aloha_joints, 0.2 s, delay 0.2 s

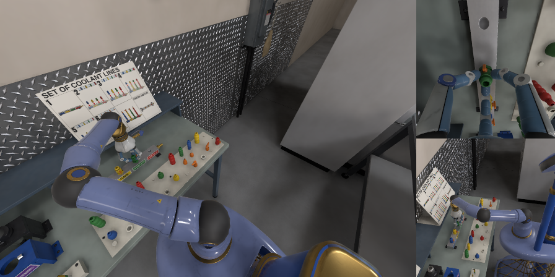R joints -37 69 -74 84 67 78 170, 595 -20 68, -1 1 -100, -85 53 1, 21, tips 0 -19 145, 17 9 145, -15 9 145. Torso joints 531. Base. Camera -9 90 730, 43 -52 -74, -77 -64 0
[-0.644, 1.204, -1.286, 1.465, 1.171, 1.358, 2.971, 0.15, 0.000, -0.019, 0.145, 0.017, 0.009, 0.145, -0.015, 0.009, 0.145, 0.531, 0.000, 0.000, 0.000]

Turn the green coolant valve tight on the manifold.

[-0.644, 1.170, -1.276, 1.460, 1.130, 1.360, 2.818, 0.19, 0.000, -0.021, 0.145, 0.019, 0.010, 0.146, -0.018, 0.010, 0.146, 0.531, 0.000, 0.000, 0.000]
